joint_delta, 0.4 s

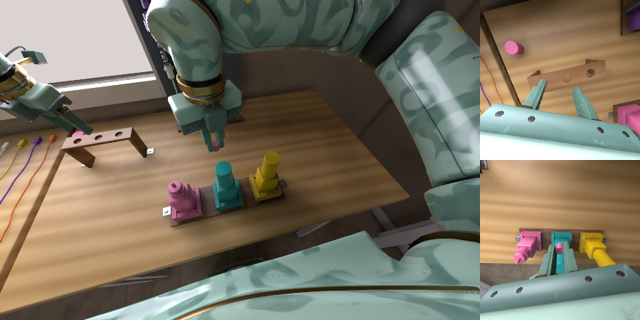R joints 111 18 -86 110 -115 115 40, 396 -23 176, 0 0 -100, 24 -97 0, 14. L joints 92 51 -68 88 125 -121 -130, 567 320 148, 12 -7 -99, -44 -90 1, 53. Torso joints 281. Base. Camera 159 -18 445, 55 -14 -82, -25 -97 0

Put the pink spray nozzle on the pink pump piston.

R496337539459489521616486 L481431522239338598488500 T499 B500500500
